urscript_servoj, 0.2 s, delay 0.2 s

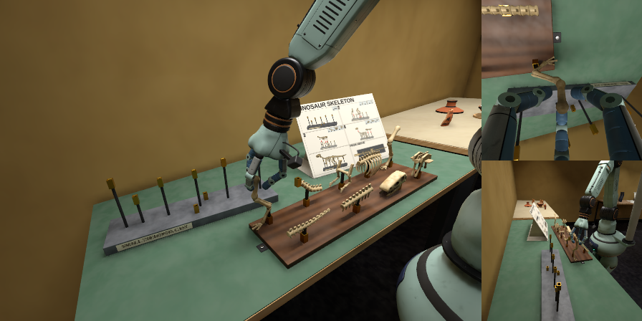R joints -29 3 132 6 19 -35, 345 218 144, 25 24 -94, 48 81 33, 32, tips 0 -24 146, 20 12 146, -21 12 146. Torso joints 284. Base. Camera -64 464 408, 82 -42 -39, -49 -87 -9
servoj([-0.5017, 0.0536, 2.3064, 0.0990, 0.3314, -0.6181])
rq_move(198)
set_thumb([0.000, -0.024, 0.146])
set_index([0.020, 0.012, 0.146])
set_middle([-0.021, 0.012, 0.146])
set_torso([0.284])
set_base([0.000, 0.000, 0.0000])

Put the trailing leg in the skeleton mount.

servoj([-0.5009, 0.0540, 2.3068, 0.1003, 0.3303, -0.6200])
rq_move(219)
set_thumb([0.000, -0.017, 0.146])
set_index([0.015, 0.009, 0.146])
set_middle([-0.015, 0.009, 0.146])
